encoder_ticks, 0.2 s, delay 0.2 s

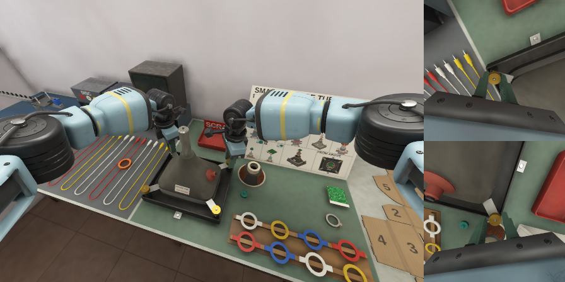R joints 119 13 -113 70 -77 68 -48, 584 -69 73, -2 5 -100, 98 20 -1, 33. L joints 113 14 -103 49 -84 77 161, 656 162 72, 0 0 -100, -81 -59 0, 24. Torso joints 406. Base. Head 0 44. Camera 195 0 554, 72 0 -70, -1 -100 0
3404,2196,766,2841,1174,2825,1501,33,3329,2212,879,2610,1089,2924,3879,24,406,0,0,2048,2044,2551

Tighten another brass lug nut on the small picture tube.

3402,2179,772,2832,1142,2854,950,33,3330,2213,879,2610,1088,2923,3879,19,405,0,0,2048,2044,2551
